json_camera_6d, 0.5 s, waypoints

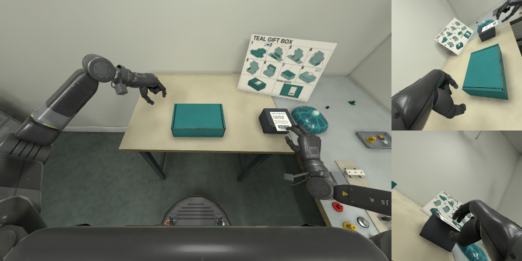R 403 15 563, 1 -41 91, 0 -91 -41, 28, tips 15 25 125, 24 68 126, 6 69 125, -10 40 66, -22 39 59. L -165 -139 566, 14 48 87, -81 56 -18, 27, tips 15 -18 125, 15 -76 125, 7 -44 75, -10 -40 66, -21 -39 60. Base. Head 0 52. Camera 556, 0 -57 -82
{"right": {"position": [0.403, 0.015, 0.563], "rotation": [-1.000, -0.005, 0.011, 0.000, -0.914, -0.407], "gripper": 0.028, "thumb": [0.015, 0.025, 0.125], "index": [0.024, 0.068, 0.126], "middle": [0.006, 0.069, 0.125], "ring": [-0.010, 0.040, 0.066], "little": [-0.022, 0.039, 0.059]}, "left": {"position": [-0.165, -0.139, 0.566], "rotation": [0.575, 0.672, -0.468, -0.806, 0.564, -0.180], "gripper": 0.027, "thumb": [0.015, -0.018, 0.125], "index": [0.015, -0.076, 0.125], "middle": [0.007, -0.044, 0.075], "ring": [-0.010, -0.040, 0.066], "little": [-0.021, -0.039, 0.060]}, "base": [0.000, 0.000, 0.000], "head": [0.002, 0.908]}

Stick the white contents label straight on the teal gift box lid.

{"right": {"position": [0.404, -0.010, 0.589], "rotation": [-1.000, -0.015, 0.016, 0.007, -0.907, -0.422], "gripper": 0.028, "thumb": [0.015, 0.025, 0.125], "index": [0.024, 0.068, 0.126], "middle": [0.006, 0.068, 0.125], "ring": [-0.010, 0.040, 0.066], "little": [-0.021, 0.039, 0.060]}, "left": {"position": [-0.165, -0.138, 0.565], "rotation": [0.575, 0.672, -0.468, -0.806, 0.565, -0.179], "gripper": 0.028, "thumb": [0.014, -0.018, 0.124], "index": [0.015, -0.076, 0.125], "middle": [0.007, -0.044, 0.075], "ring": [-0.010, -0.040, 0.067], "little": [-0.021, -0.039, 0.060]}, "base": [0.000, 0.000, 0.000], "head": [0.002, 0.908]}
